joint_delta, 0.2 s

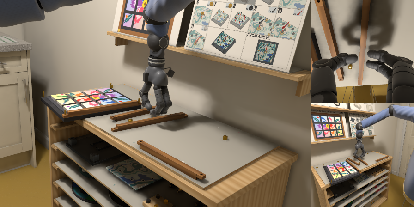R joints 112 42 -127 108 -65 10 -95, 734 -282 57, -1 1 -100, -38 -93 0, 22, tips 0 -23 159, 15 22 160, -15 21 160. Torso joints 640. Base. Camera -245 -902 493, 80 50 -33, 55 -83 7

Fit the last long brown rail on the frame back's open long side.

R492501499502505489504499t500500500i500500500m500500500 B500500500
